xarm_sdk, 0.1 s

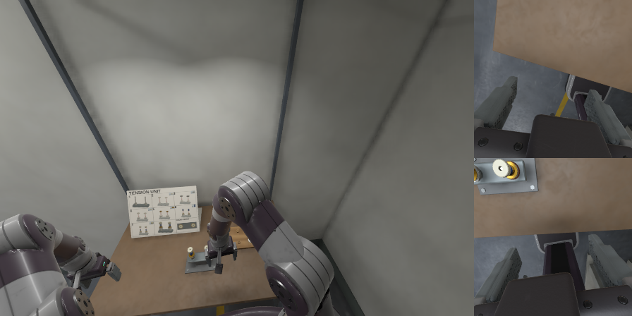R 339 -34 244, 1 0 -100, 0 -100 0, 94. L 371 423 243, 1 0 -100, 0 -100 0, 94. Base. Camera 12 -27 965, 81 -19 -55, -23 -97 -1
right.set_servo_cartesian([339.1, -34.3, 243.6, -179.8, -0.5, 0.0])
right.set_gripper_position(850)
left.set_servo_cartesian([370.5, 423.2, 243.4, -179.8, -0.4, 0.0])
left.set_gripper_position(850)
base.move(0.0, 0.0, 0.0)

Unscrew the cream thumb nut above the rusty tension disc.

right.set_servo_cartesian([348.0, -28.9, 240.7, -180.1, 0.1, 0.0])
left.set_servo_cartesian([379.2, 428.3, 237.9, -180.1, 0.1, 0.0])
base.move(40.7, 16.7, 0.0)
